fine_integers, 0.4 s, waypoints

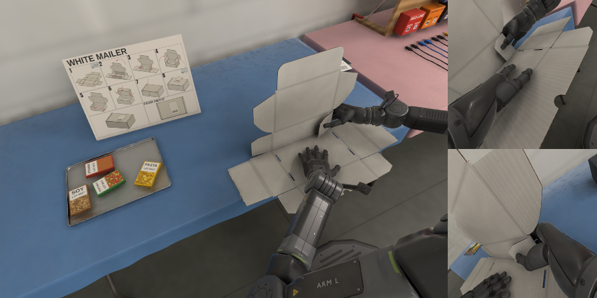R 505 -30 816, -2 97 -25, 100 2 0, 17, tips 14 34 123, 21 67 125, 4 64 125, -12 62 122, -28 65 109. L 354 83 726, 7 -19 -98, -81 56 -17, 52, tips 69 -87 87, 34 -146 93, 5 -161 92, -23 -151 88, -50 -124 81. Base. Camera 68 515 1454, 59 -22 -77, -41 -91 -6
50490,-3000,81609,-13789,-14001,-10637,1682,1429,3378,12327,2067,6733,12467,414,6386,12529,-1224,6224,12160,-2780,6478,10944,35434,8271,72605,14319,-27503,3145,5155,6946,-8681,8686,3393,-14617,9259,548,-16053,9233,-2334,-15133,8818,-4961,-12401,8103,0,0,0

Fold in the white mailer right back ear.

49435,-5900,82069,-14271,-14825,-9944,4086,1513,1636,12440,2070,8160,12576,405,7680,12490,-1227,7829,12170,-2764,8001,10944,35290,8479,72042,14332,-27470,2709,5331,6746,-8481,8986,3382,-14611,9268,614,-16182,8886,-2409,-15179,8548,-4859,-12299,8405,-4,3,2
